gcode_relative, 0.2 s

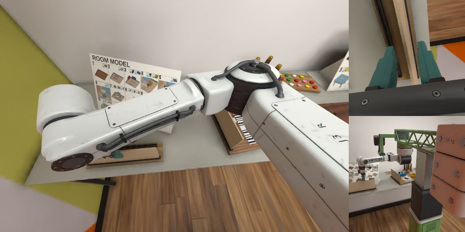R 644 370 161, 0 0 -100, -100 -4 0, 32. Base. Head -3 57. Camera 512 191 560, 54 -3 -84, -5 -100 0

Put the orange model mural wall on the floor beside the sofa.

G91 G1 X-1.0 Y-0.7 Z-10.4
